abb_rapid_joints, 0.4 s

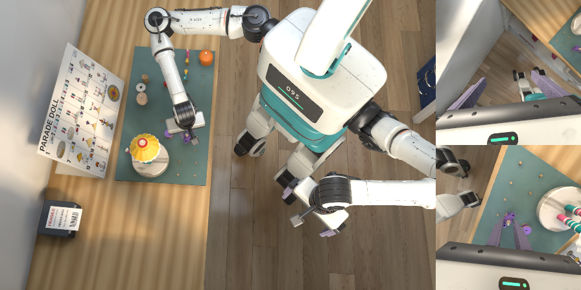R joints 76 53 -98 117 -106 83 5, 366 -241 72, -5 -10 -99, 88 -48 0, 28. L joints -18 133 41 113 -46 87 -136, 357 258 403, 0 0 -100, 0 -100 0, 128. Torso joints 389. Base. Camera 663 206 1436, -24 -23 -94, -73 69 2
T_ROB_R: MoveAbsJ [76.3,52.8,-98.3,117.1,-106.0,83.1,5.2], vmax, fine, tool0;
T_ROB_R: g_MoveTo 28.0;
T_ROB_L: MoveAbsJ [-17.6,133.5,41.1,112.7,-46.2,87.5,-135.8], vmax, fine, tool0;
T_ROB_L: g_MoveTo 128.0;
Set_torso [389.2];
Set_base [0.0,0.0,0.0];

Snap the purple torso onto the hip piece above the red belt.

T_ROB_R: MoveAbsJ [76.3,52.9,-98.2,117.3,-106.1,83.1,5.2], vmax, fine, tool0;
T_ROB_R: g_MoveTo 0.0;
Set_base [-0.1,0.0,0.0];
